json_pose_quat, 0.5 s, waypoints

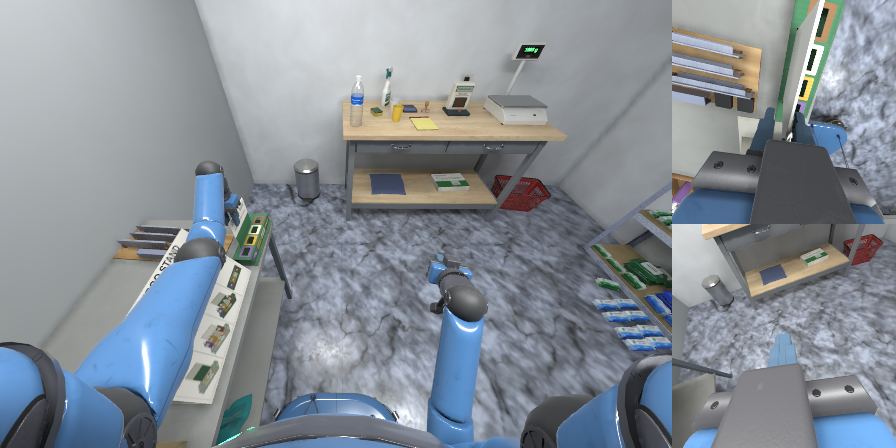R 495 -305 1030, 83 -18 -53, -21 -98 0, 0. L 697 409 972, 0 3 -100, -3 -100 -3, 28. Base. Camera 110 1 1601, 68 1 -74, 1 -100 0
{"right": {"position": [0.495, -0.305, 1.030], "rotation": [0.051, 0.869, -0.094, 0.484], "gripper": 0.000}, "left": {"position": [0.697, 0.409, 0.972], "rotation": [0.014, -1.000, 0.016, 0.001], "gripper": 0.028}, "base": [0.000, 0.000, 0.000]}

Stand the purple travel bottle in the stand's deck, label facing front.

{"left": {"position": [0.690, 0.422, 1.024], "rotation": [0.005, -1.000, 0.024, 0.007], "gripper": 0.038}}
